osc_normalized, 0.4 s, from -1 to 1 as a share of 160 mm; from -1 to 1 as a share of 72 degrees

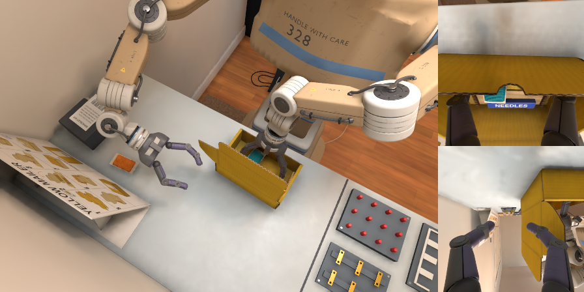R 524 -152 135, -4 89 -46, -100 -1 7, 58, tips 0 -38 146, 0 37 147. L 357 -1 17, 22 0 -97, 0 100 0, 126, tips 0 72 146, 0 -72 146. Base. Camera 704 33 873, -36 -20 -91, -50 87 1

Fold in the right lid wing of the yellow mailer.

[-0.017, -0.013, 0.001, -0.001, -0.004, -0.007, 0.08, 0.000, 0.000, 0.000, 0.000, 0.000, 0.000, 0.000, 0.000, 0.000, 0.000, 0.000, 0.000, -0.98, 0.000, 0.000, 0.000, 0.000, 0.007, 0.005, 0.000, 0.000, 0.000]
